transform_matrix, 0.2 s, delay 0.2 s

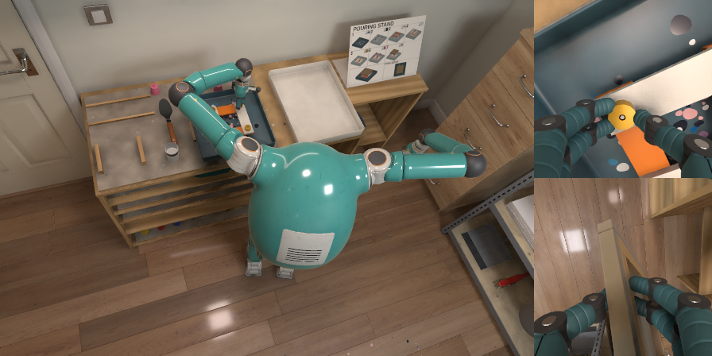R 302 -528 -14, 1 0 -100, 96 27 1, 8, tips 0 -13 144, 12 13 145, -12 11 146. L 487 263 71, -1 1 -100, -99 14 1, 17, tips 0 18 145, 12 -16 146, -12 -15 146. Base. Camera -609 282 1476, 46 -10 -88, 3 -99 13
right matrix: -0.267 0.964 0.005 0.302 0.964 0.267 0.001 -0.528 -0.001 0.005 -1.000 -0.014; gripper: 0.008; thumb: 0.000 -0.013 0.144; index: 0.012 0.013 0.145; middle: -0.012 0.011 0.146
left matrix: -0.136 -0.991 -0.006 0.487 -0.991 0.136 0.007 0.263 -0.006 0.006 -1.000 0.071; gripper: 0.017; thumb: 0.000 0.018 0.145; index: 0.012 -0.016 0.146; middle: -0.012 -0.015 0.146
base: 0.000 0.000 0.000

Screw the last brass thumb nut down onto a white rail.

right matrix: -0.267 0.964 0.007 0.302 0.964 0.267 -0.001 -0.528 -0.003 0.006 -1.000 -0.014; gripper: 0.000; thumb: 0.000 0.006 0.135; index: 0.012 -0.004 0.138; middle: -0.012 -0.002 0.140
left matrix: -0.461 -0.887 -0.006 0.487 -0.887 0.461 0.003 0.263 0.000 0.007 -1.000 0.072; gripper: 0.002; thumb: 0.000 -0.003 0.135; index: 0.012 0.000 0.139; middle: -0.012 0.002 0.139
